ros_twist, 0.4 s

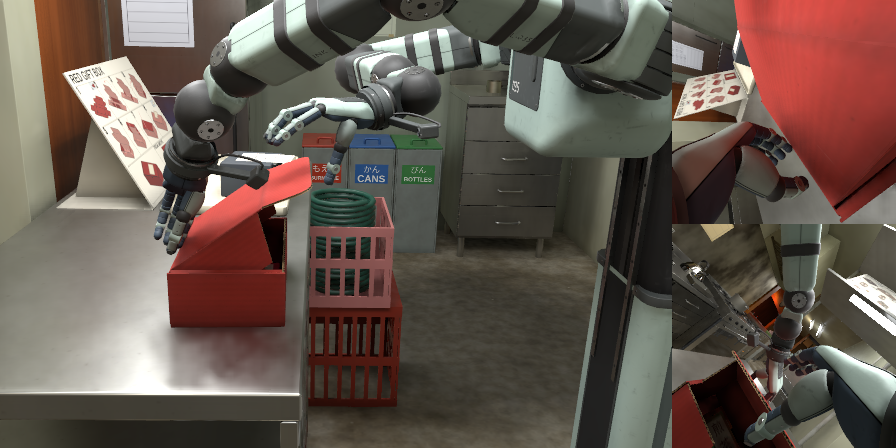R 448 101 1049, 55 26 -79, 71 35 61, 81, tips 13 -10 103, 18 89 104, 3 89 105, -10 90 102. L 619 139 943, 32 20 -93, -13 98 16, 35, tips 13 -15 105, 19 -62 105, 3 -63 105, -11 -64 102. Base. Camera 435 972 1244, -3 -95 -31, -100 3 2

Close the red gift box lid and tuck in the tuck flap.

right_twist: {linear: {x: 0.047, y: 0.000, z: -0.064}, angular: {x: 0.00, y: -0.01, z: 0.00}}
right_gripper: {position: 0.081}
right_thumb: {thumb_x: 0.000, thumb_y: 0.000, thumb_z: 0.000}
right_index: {index_x: 0.000, index_y: 0.000, index_z: 0.000}
right_middle: {middle_x: 0.000, middle_y: 0.000, middle_z: 0.000}
right_ring: {ring_x: 0.000, ring_y: 0.000, ring_z: 0.000}
left_twist: {linear: {x: 0.000, y: 0.001, z: -0.009}, angular: {x: 0.00, y: 0.00, z: 0.00}}
left_gripper: {position: 0.035}
left_thumb: {thumb_x: 0.000, thumb_y: 0.000, thumb_z: 0.000}
left_index: {index_x: -0.002, index_y: -0.004, index_z: -0.001}
left_middle: {middle_x: 0.000, middle_y: 0.000, middle_z: 0.000}
left_ring: {ring_x: 0.000, ring_y: 0.000, ring_z: 0.000}
cmd_vel: {linear: {x: 0.000, y: 0.000}, angular: {z: 0.000}}
